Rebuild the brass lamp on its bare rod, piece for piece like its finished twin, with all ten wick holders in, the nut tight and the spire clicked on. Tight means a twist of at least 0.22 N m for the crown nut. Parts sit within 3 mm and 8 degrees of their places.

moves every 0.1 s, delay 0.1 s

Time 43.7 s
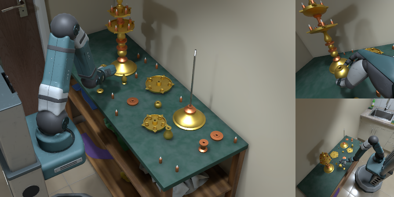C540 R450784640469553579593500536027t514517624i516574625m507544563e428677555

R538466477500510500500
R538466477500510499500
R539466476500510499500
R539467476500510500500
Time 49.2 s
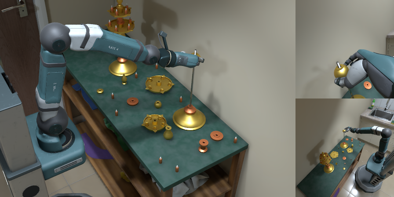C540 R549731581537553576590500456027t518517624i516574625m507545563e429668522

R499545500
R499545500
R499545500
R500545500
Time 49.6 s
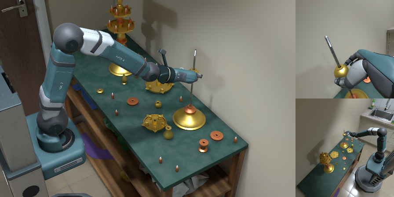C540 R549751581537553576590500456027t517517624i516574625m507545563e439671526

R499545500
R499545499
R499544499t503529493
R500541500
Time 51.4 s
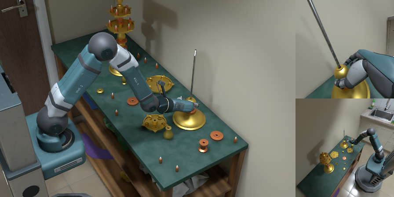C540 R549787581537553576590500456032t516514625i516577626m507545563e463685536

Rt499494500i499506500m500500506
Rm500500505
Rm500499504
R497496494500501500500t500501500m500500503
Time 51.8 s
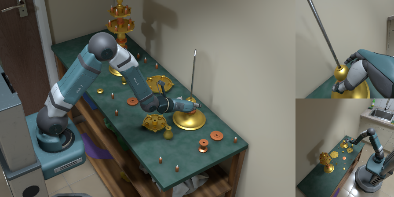C540 R549787581537553576590500456051t515501624i515592626m507544571e463685536

R493490483500502500500
R492487475498503501500
R495489471495503502500
R506497471492502503500
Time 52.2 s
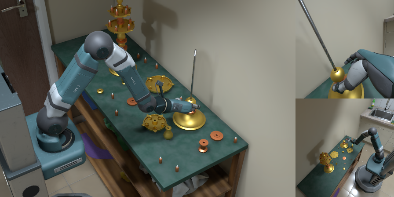C540 R547784575539554575589500454051t515502624i515591626m507544574e459682533

R519507472489502505500
R532516474486500507500
R540521475485499507500
R543523476486498508500
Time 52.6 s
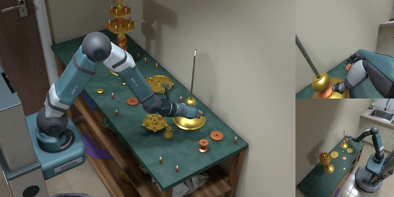C540 R551786565537565566588499452051t515502624i515591626m507544574e460681529

R543525477487498508500
R536524481490498506500
R525522487494499503500
R514516493497499501500
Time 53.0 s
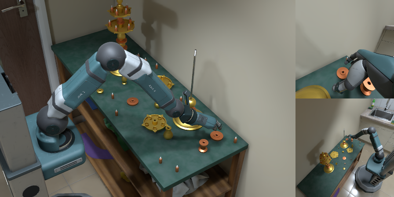C540 R570798555526581552589500455051t515502624i515591626m507544574e472690527

R506507496
R502502498500500500500
R500499499
hold
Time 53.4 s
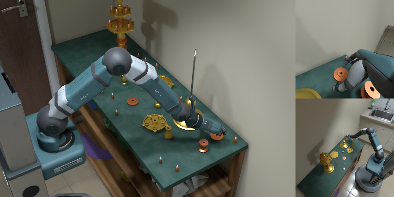C540 R573802553525583550590500456051t515502624i515591626m507544574e476694527

hold
R504505500
R509510500500500500500
R509516500
R507518500
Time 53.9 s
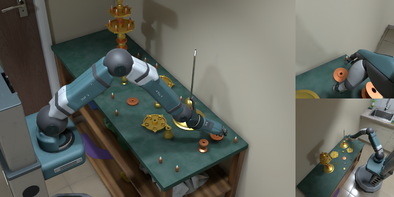C540 R575804553525583550590500455051t515502624i515591626m507544574e477696527

R504516500
R502510500
R500505499
hold
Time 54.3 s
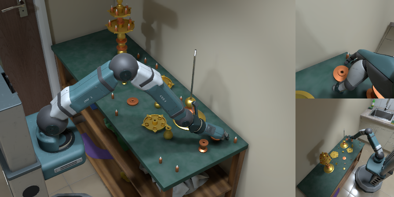C540 R577810553525583550590500455051t515502624i515591626m507544574e481701528

hold
hold
Rt499513500i500489500
R500501500
Rt499513500i500489500
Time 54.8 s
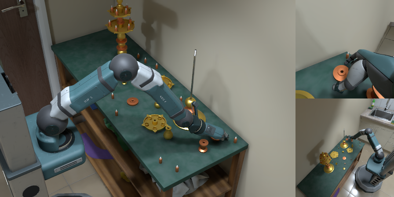C540 R577810553525583550589500455044t516506624i515587626m507544574e481701528

Rt499511500i500489500
Rt499499500i500499500
Rt499506499i500493499m500500499
Rt500515498i501486498m500500497
Rt501521497i502480497
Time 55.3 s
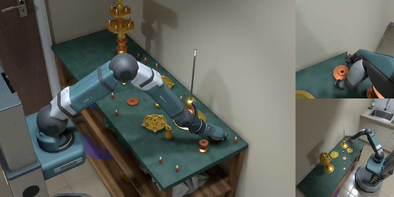C540 R577810553525583550589500455034t516512624i515580626m507544574e481701528

Rm500500497
Rt501523497i502478496m500500497
R500497500t500523496m500500497
R500491500m500500497
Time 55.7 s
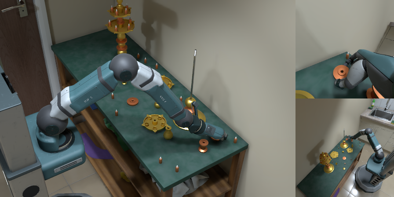C540 R577810553525583550589500455032t516514624i516578625m507544570e481701528

R499478500t501522496m500500497
R497465501
R496454503t503522496m500500497
R493447505500499500500
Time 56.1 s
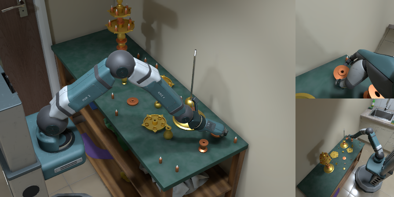C540 R577804553525583550589500455031t514515624i515578625m507544567e477696527

R491444507500498500500m500500497
R490443508
R490444508500498501500
R490444508
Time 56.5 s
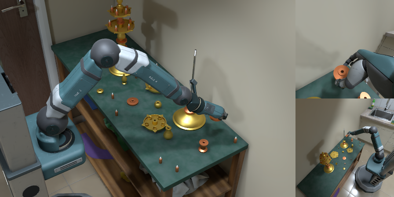C540 R574782555525583550590500457031t515515624i515578625m507544564e464684526

R490443509500498500500
R489443510500498500500
R488444510500498500500
R488444510500498500500
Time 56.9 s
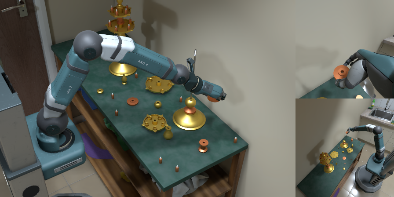C540 R569759559523583551591500459031t515515624i515578625m507544563e452676524

R488444511500497500500
R487444513500497500500
R485446516500497500500
R484448518500496500500
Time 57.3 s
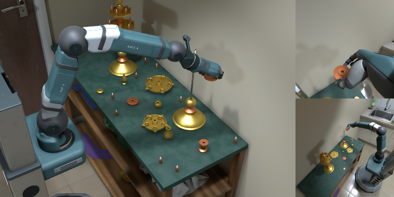C540 R563732564521583552593500463031t515515624i515578625m507544563e441671523

R481453523500495500500t504522496m500501500
R479460528500494500500
R479472529500494500500
R481485526500494500500
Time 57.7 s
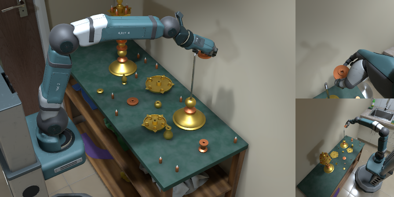C540 R556713572518583553595500469032t516514624i515578625m507545563e434669522

R486497520500496500500
R491506513500497500500
R495509507
R498506504
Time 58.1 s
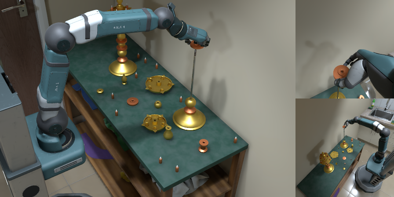C540 R550710580514583554597500475032t517514624i515578625m507545563e431669523

R499503502
hold
hold
R499499500500500500500
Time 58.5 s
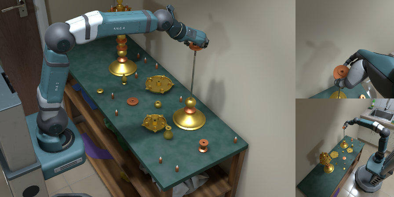C540 R549712581514583554597500476032t517514624i515578625m507545563e431669523

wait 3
R500500500
R500502500
R500503501
R500503501
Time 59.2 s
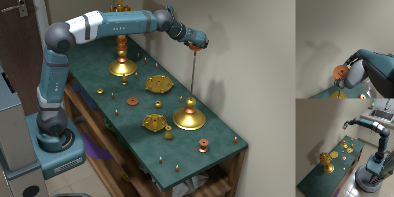C540 R549713582514583554597500476032t517514624i515578625m507545563e431669523

R500503500
R500504500
R500504500
R500504500
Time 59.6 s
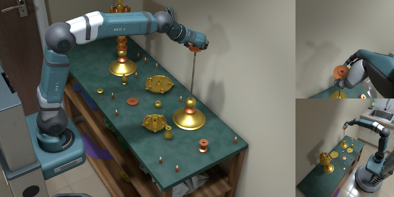C540 R549714582514583554597500476032t517514624i515578625m507545563e432669523

R500504500t501522496
R500504499
R500504500
R499504500
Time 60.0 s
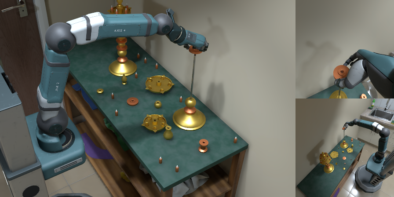C540 R549716582514583554597500476032t516515624i515578625m507545563e432669523

R499503500
hold
hold
R500508500
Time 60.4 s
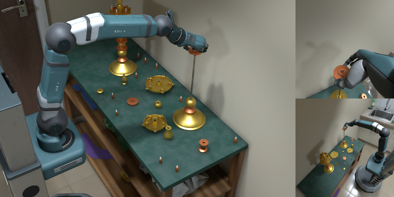C540 R549718582514583554597500476032t516515624i515578625m507545563e432669523

R500517500
R500528500
R500536500
R500542499
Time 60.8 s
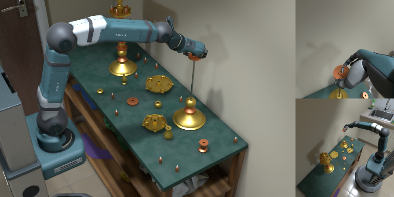C540 R549726582514583554597500476032t516515624i515578625m507545563e433669524

R500544499
R500545499
R500545500
R500545500
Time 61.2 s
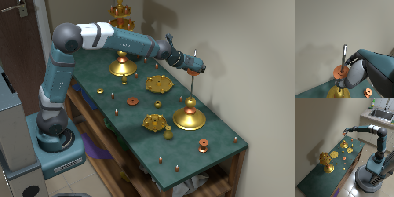C540 R549743582514583554597500476032t516515624i515578625m507545563e437670525

R499544500
R499544499
R500544499
R500541499
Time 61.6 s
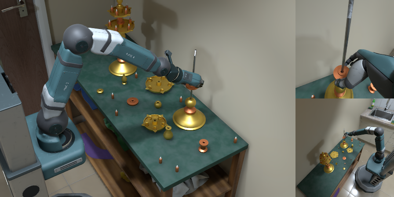C540 R549762582514583554597500476032t516515624i515578625m507545563e444673529

R500535500
R500525500
R500516499
R500507499
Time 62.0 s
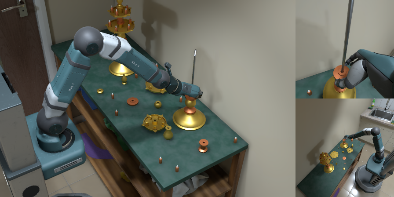C540 R549778582513583554597500476032t516515624i515578625m507545563e452677532

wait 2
R500501500t501517497i501483497
Rt500506500i500494500
Rt500499500i500501500
Rt500497500i500503500
Rt500495500i500505500
R500500500t499491500i500509500m500499505
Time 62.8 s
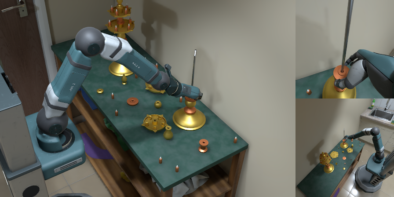C540 R549779582514583554597500476034t516513624i515580626m507545563e453678532

Rm500498507
Rt499496500i500504500m500498508
R499498499m500500506
R497490493500501500500m500501504
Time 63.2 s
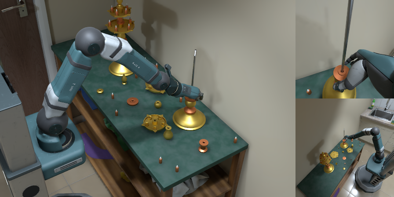C540 R549779582514583554597500476046t515505625i515589626m507543569e453678532

R493481487501502500500
R486478486502502499500m500500502
R479481489502502499500
R470490494504501498500
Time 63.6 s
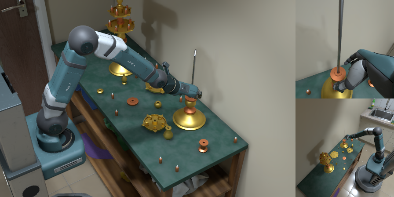C540 R547774578515582555597500474046t515505624i515589626m507544573e447674529

R462499501505500497500
R458510510506498497500
R458518518507497498500
R463526524508496499500
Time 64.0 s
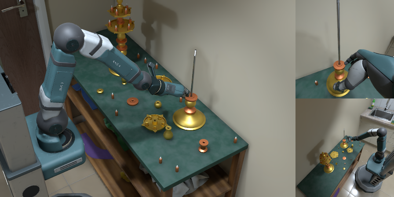C540 R531771578519577561596497474046t515505624i515589626m507543574e437670526

R468530528507495499500
R472534530507495500500
R475536531507495500500
R478536530506495500500
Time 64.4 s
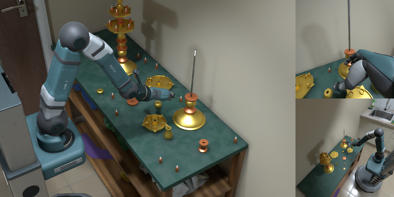C540 R518783589516570569598498479046t515505624i515589626m507543574e442673533

R482535527505495501500
R489529520504497501500
R496522513
R499512506501499500500
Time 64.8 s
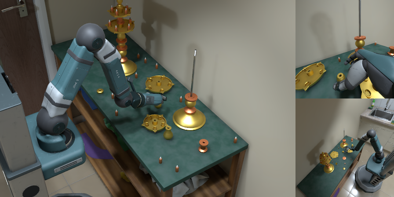C540 R510797599511565575599500485046t515505624i515589626m507543574e453682545

hold
hold
R500500500
R501501501
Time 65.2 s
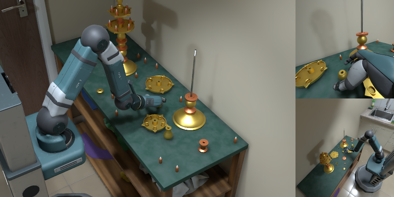C540 R510800601511565576599500486046t515505624i515589626m507543574e456685548

R504505502
R507509503500501500500
R508515503
R507518502
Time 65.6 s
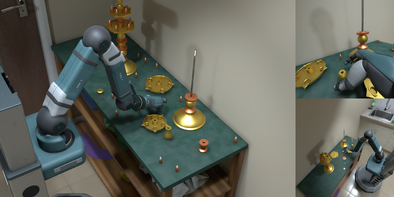C540 R512802602511564576599500486046t515505624i515589626m507543574e457686549

R504516501
R502511500
R500505500
hold
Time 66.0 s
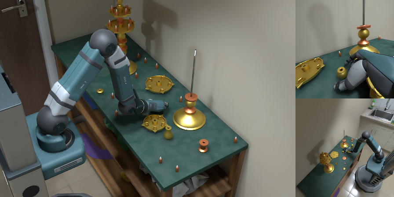C540 R514809603511565576599500485046t515505624i515589626m507543574e462692552

hold
hold
Rt500511500i500490500
hold
Rt500510500i500490500
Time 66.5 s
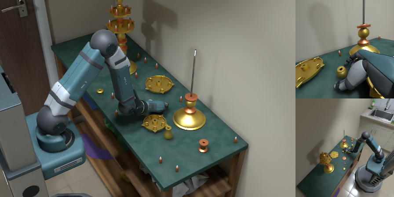C540 R514809603511565576599500485039t515509625i515584626m507543574e462692552

Rt500509500i500488500
Rt500509500i500488500
Rt500509500i500486500
Rt500510500i500493500
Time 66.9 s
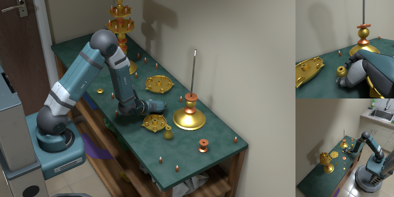C540 R514809603511565576599500485023t515519625i515572626m507543574e462692552

Rt501500499i501496499
Rt501508498i502489497m500500498
Rt502517495i503480493m500500497
Rt502524493i503476491
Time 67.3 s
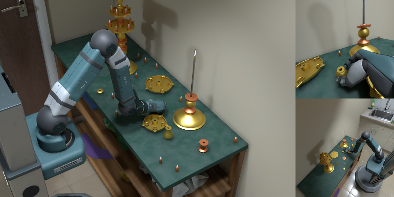C540 R514809603511565576599500485018t515522624i515567626m507543574e462692552

Ri503478492m500500497
Rt502525493i504477492m500500497
Rm500500497
R500496500m500500497
R500489500
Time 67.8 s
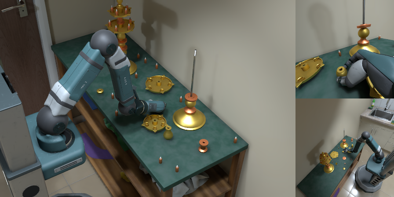C540 R514809603511565576599500485017t515523624i515565625m507544569e462692552

R501478498m500500497
R502467495500501500500
R504456492500502500500m500500497
R506449489500503500500
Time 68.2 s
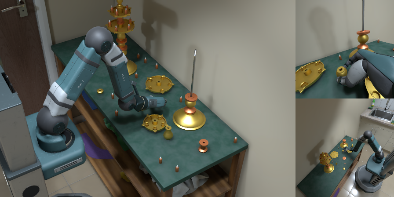C540 R514801602512565575599500485017t514523624i515565625m507544566e457686548

R508446486500504500500
R509445484500504500500m500501498
R509445484500504500500
R510446483500504500500
